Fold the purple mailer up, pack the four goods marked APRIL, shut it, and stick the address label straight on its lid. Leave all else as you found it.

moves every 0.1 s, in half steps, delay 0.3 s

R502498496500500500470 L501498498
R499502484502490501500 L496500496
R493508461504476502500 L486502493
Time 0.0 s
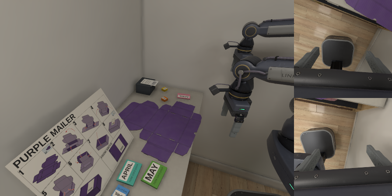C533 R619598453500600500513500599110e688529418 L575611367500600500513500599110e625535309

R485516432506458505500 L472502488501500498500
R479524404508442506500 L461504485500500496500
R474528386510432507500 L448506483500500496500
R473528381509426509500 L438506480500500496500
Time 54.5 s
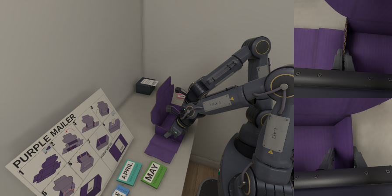C533 R546654441476590537544476587038e622556437 L521655396456586524546500589003e590552343

R504502506504500497491
R503500504504500500490
R502498501503500499478
hold
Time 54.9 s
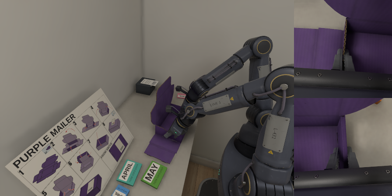C533 R548653443476590536544477587023e624556437 L521655396456587524546500589003e590552343

R504504502508500497500
R504508502513500496500
R504510502518500491500
R504510502524500488500
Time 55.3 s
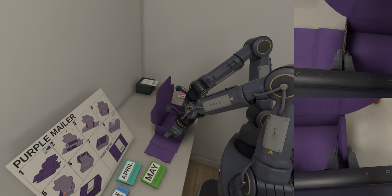C533 R548653443476591535544478587018e624556437 L521655396456587524546499589003e590552343

R503510504527500487500
R504512504527500487500
R504514504524500488500
R505514503522500487500
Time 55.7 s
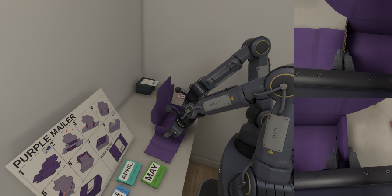C533 R548654443479588542543470585023e621556436 L521655396456587523546500589003e590552343

R504514502516500490500
hold
hold
R500500500500500500500
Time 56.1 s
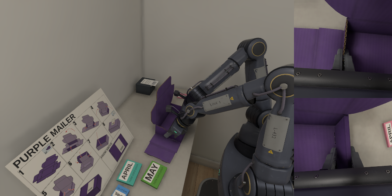C533 R548654444485583553541456580031e615557433 L521655396456587523546500589003e590552343

hold
hold
hold
R503500499
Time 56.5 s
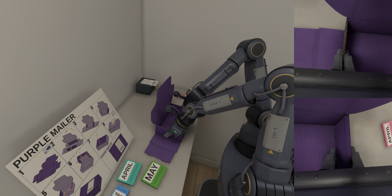C533 R548654444485583553541456580031e615557433 L521655396456587523546500589003e590552343

R501498498500500500500
hold
hold
hold
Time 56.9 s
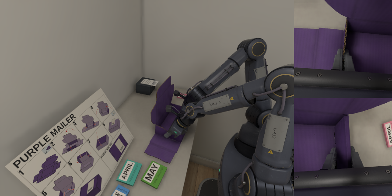C533 R548654444484584552541458581030e615557433 L521655396456587523546500589003e590552343

R502502501505500498510
R502502501505500498508
hold
hold
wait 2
